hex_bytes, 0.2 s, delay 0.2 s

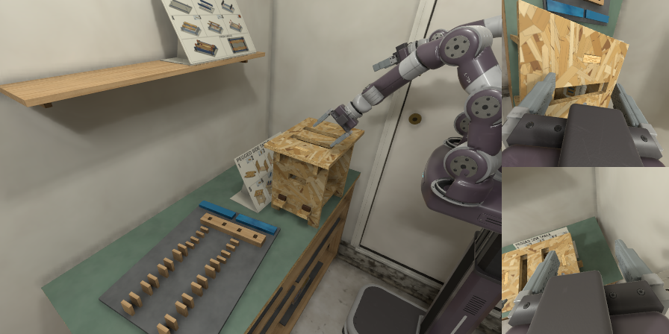R 580 211 1207, -58 53 62, 73 0 68, 94. L 295 422 945, -59 77 22, -63 -62 47, 94. Base. Camera 1678, 0 52 85, 100 0 0

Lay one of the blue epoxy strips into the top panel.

8008008008008008000098887797EB824857A8E000800800800
